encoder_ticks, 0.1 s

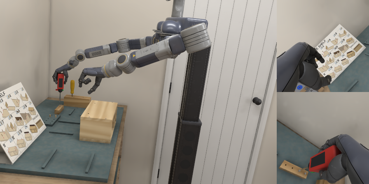R joints 31 77 -101 40 73 -34 22, 731 -299 231, 6 -3 -100, 100 -2 6, 35, tips 2 21 123, 23 68 125, 6 74 127, -13 64 123, -28 64 110. L joints 100 100 -115 121 47 -2 38, 436 313 372, 40 -12 -91, -86 30 -42, 22, tips 15 -21 124, 15 -73 125, 7 -43 74, -10 -40 66, -21 -39 59. Torso joints 825. Base. Camera 209 1471 678, -1 -97 -25, -99 -2 10
2397,2922,900,2501,2882,1660,2294,35,2,21,123,23,68,125,6,74,127,-13,64,123,-28,64,110,3186,3190,739,3427,2584,2026,2484,22,15,-21,124,15,-73,125,7,-43,74,-10,-40,66,-21,-39,59,825,0,0,2048

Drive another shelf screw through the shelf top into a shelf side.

2399,2920,899,2504,2878,1662,2296,20,7,38,120,21,56,122,5,64,124,-12,65,123,-28,64,110,3187,3190,739,3428,2583,2027,2484,22,15,-20,124,15,-73,125,7,-43,74,-10,-40,66,-21,-39,60,825,0,0,2048
